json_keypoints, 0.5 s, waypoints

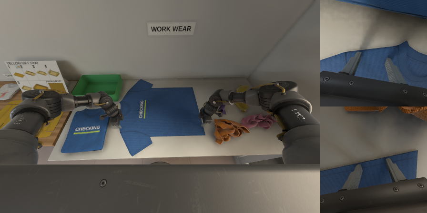R 497 -327 22, 0 0 -100, -100 -2 0, 59. L 481 308 22, 0 0 -100, 100 2 0, 60. Base. Head 0 56. Camera 122 0 786, 56 0 -83, 0 -100 0
{"right": {"points": [497.5, -327.4, 141.9, 536.9, -326.4, 21.8, 457.5, -328.3, 22.0]}, "left": {"points": [480.7, 308.1, 141.6, 520.7, 309.1, 21.5, 440.6, 307.1, 21.6]}, "base": [0.0, 0.0, 0.000], "head": [-0.001, 0.977]}

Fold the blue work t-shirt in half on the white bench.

{"right": {"points": [497.1, -326.4, 135.1, 536.7, -325.4, 15.1, 457.2, -327.2, 15.2]}, "left": {"points": [480.8, 307.6, 134.6, 521.0, 308.6, 14.7, 440.9, 306.6, 14.6]}}
